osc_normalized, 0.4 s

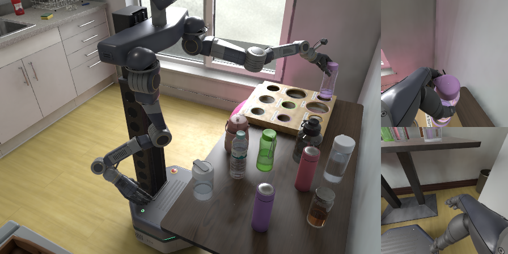R 62 -300 608, 27 54 -80, 89 -45 0, 96, tips 15 -12 123, 21 106 124, 4 106 125, -13 107 122, -28 104 102. L 693 601 951, 67 -7 -73, -11 -99 0, 61, tips 15 -10 124, 21 -85 125, 4 -85 126, -13 -79 121, -27 -80 109. Base. Camera 740 -1051 1692, -39 71 -59, 89 46 -3

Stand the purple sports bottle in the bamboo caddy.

[0.000, 0.000, 0.000, 0.000, 0.000, 0.000, -1.00, 0.000, 0.000, 0.000, 0.000, 0.000, 0.000, 0.000, 0.000, 0.000, 0.000, 0.000, 0.000, 0.000, 0.000, 0.000, -0.003, -0.005, -0.059, 0.012, 0.017, 0.000, 0.04, 0.000, 0.000, 0.000, 0.000, 0.000, 0.000, 0.000, 0.000, 0.000, 0.000, 0.000, 0.000, 0.000, 0.000, 0.000, 0.000, 0.000, 0.000]
